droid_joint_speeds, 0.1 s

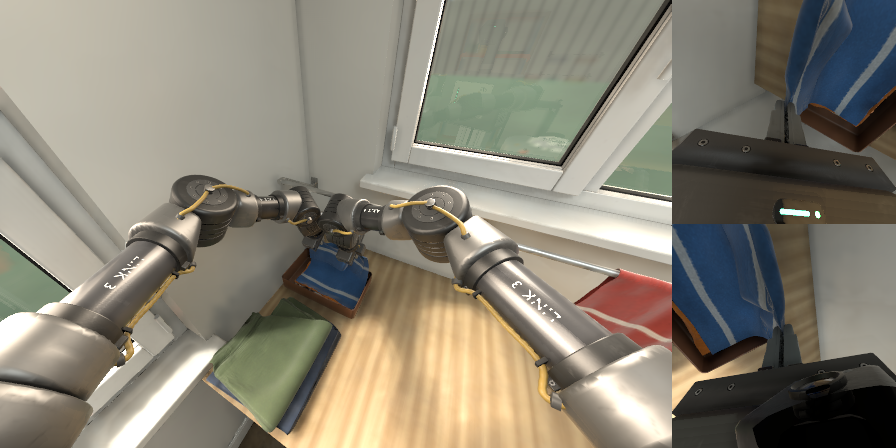R joints 90 -13 -122 52 -66 -10 94, 683 -35 167, 45 -21 -87, 79 -37 50, 3. L joints 91 4 -122 58 -43 -8 37, 747 94 165, 51 -6 -86, -79 37 -50, 2. Torso joints 796. Base. Head 3 39. Camera 136 5 744, 78 4 -63, 5 -100 0

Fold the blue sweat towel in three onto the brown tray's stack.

[-0.31, -0.27, 0.10, -0.74, -0.17, -0.11, -0.38, 0.95, -0.13, 0.02, -0.04, -0.17, 0.23, 0.10, -0.18, 0.96, 0.009, 0.000, 0.000, 0.00, 0.00, 0.00]
